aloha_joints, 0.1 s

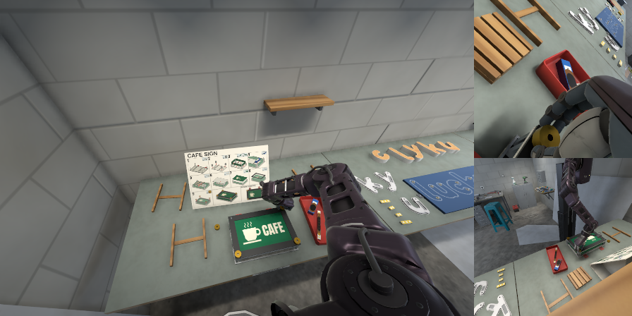R joints 60 52 -112 73 52 -69 146, 409 -436 897, 0 0 -100, -18 -98 0, 19, tips 13 23 104, 21 54 105, 5 56 105, -8 33 51, -18 33 45. Torso joints 877. Base. Head -28 42. Camera 126 -43 1605, 66 -34 -67, -47 -89 0
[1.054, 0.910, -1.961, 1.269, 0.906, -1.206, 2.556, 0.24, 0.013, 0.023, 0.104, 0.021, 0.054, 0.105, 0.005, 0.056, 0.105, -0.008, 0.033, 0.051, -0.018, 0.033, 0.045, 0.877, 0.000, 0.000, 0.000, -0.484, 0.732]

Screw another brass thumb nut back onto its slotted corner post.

[1.038, 0.795, -1.893, 0.988, 1.229, -1.328, 2.661, 0.05, 0.013, 0.034, 0.101, 0.019, 0.048, 0.104, 0.005, 0.049, 0.103, -0.008, 0.033, 0.049, -0.018, 0.034, 0.043, 0.877, 0.000, 0.000, 0.000, -0.483, 0.733]
